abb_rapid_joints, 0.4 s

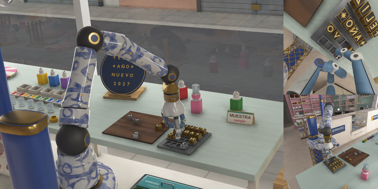R joints -8 29 -48 111 27 51 30, 422 -219 68, 1 -2 -100, 11 -99 2, 35, tips 0 28 103, 20 11 147, -23 13 147. Torso joints 528. Base. Camera -1085 -830 938, 83 41 -39, 41 -91 -9
MoveAbsJ [-8.2,28.6,-48.5,111.3,26.8,50.8,30.1], vmax, fine, tool0;
g_MoveTo 35.4;
Set_thumb [0.0,28.1,102.7];
Set_index [19.6,11.0,146.8];
Set_middle [-23.0,13.0,147.0];
Set_torso [528.0];
Set_base [0.0,0.0,0.0];

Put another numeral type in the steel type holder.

MoveAbsJ [-15.9,20.7,-37.6,116.9,17.2,47.1,7.4], vmax, fine, tool0;
g_MoveTo 35.7;
Set_thumb [0.0,28.4,101.9];
Set_index [19.3,10.9,146.7];
Set_middle [-23.0,13.2,146.9];
